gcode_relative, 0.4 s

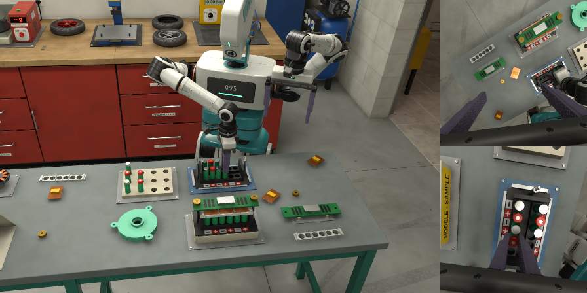R 381 41 80, 0 0 -100, -93 -38 0, 20. L 437 251 395, 0 0 -100, 0 -100 0, 128. Base. Camera 1633 279 1094, -80 -17 -58, -23 97 4

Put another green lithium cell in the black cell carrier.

T1 G91 G1 X-0.2 Y-0.1 Z-6.6 A0.0 B0.0 C0.0 S36.0
